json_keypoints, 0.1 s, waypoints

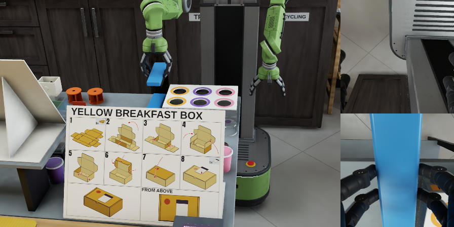R 425 -253 874, 1 -1 -100, -5 100 -1, 45, tips 18 -30 147, 18 31 147, -18 31 147, -18 -30 147. L 77 189 630, -25 0 -97, 0 -100 0, 126, tips 18 74 147, 18 -74 147, -18 -74 147, -18 74 147. Base. Camera 1994 108 1604, -85 -17 -50, -17 98 -5
{"right": {"points": [424.6, -252.4, 994.3, 426.9, -285.9, 874.5, 424.0, -220.7, 874.0], "thumb": [18.5, -30.0, 146.6], "index": [18.4, 31.3, 146.7], "middle": [-18.4, 31.2, 146.9], "ring": [-18.4, -30.2, 146.7]}, "left": {"points": [107.0, 189.0, 746.3, 77.1, 116.0, 630.1, 76.6, 262.1, 630.2], "thumb": [18.4, 74.0, 146.6], "index": [18.4, -74.1, 146.5], "middle": [-18.4, -74.1, 146.5], "ring": [-18.4, 74.1, 146.5]}, "base": [0.0, 0.0, 0.000]}

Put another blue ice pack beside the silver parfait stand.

{"right": {"points": [381.6, -162.4, 1003.7, 383.4, -187.5, 883.6, 380.2, -136.7, 883.8], "thumb": [18.4, -4.0, 137.0], "index": [18.4, -6.1, 131.2], "middle": [-18.4, -6.3, 131.4], "ring": [-18.4, 5.9, 131.3]}, "left": {"points": [107.2, 189.4, 746.9, 77.3, 116.4, 630.7, 76.8, 262.5, 630.8]}, "base": [0.2, 0.3, 0.000]}
